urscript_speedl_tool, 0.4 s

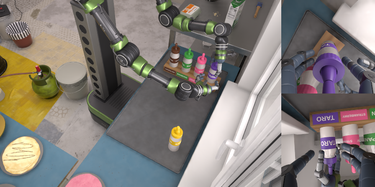R 379 1009 868, 49 34 80, -85 0 52, 64, tips 0 -41 145, 12 40 147, -12 40 147. L 421 997 937, 0 100 0, 0 0 -100, 64, tips 0 41 145, 12 -40 146, -12 -40 147. Base. Camera 1137, -1 79 61, 100 1 0

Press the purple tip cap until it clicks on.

speedl(in_tool([-0.002, 0.002, 0.000, 0.00, 0.00, 0.00]), a=5) # right
rq_move(125) # right
set_thumb([0.000, 0.000, 0.000]) # right
set_index([0.000, 0.000, 0.000]) # right
set_middle([0.000, 0.000, 0.000]) # right
speedl(in_tool([-0.003, -0.001, 0.048, 0.00, 0.00, 0.00]), a=5) # left
rq_move(124) # left
set_thumb([0.000, 0.000, 0.000]) # left
set_index([0.000, 0.000, 0.000]) # left
set_middle([0.000, 0.000, 0.000]) # left
set_base([0.000, 0.000, 0.000])
